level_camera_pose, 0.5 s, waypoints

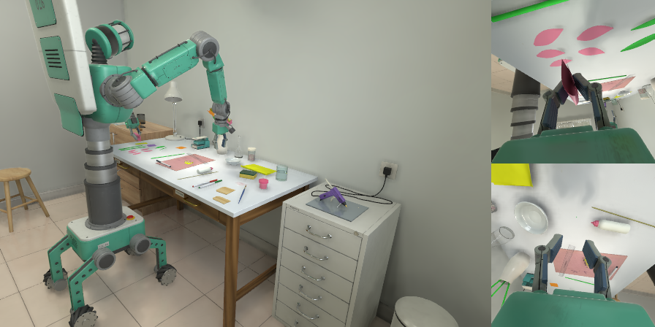R -121 389 1539, -2 98 20, -77 11 -63, 37. L -679 440 1844, 40 82 -41, 71 0 71, 3. Base. Camera 1170, 1 30 95, 100 -5 0
R470597635498598520423511437037 L330610711540582459571500571003 B500500500

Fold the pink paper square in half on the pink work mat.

R440595647491597522419506441037 L358610696536582456578500563005
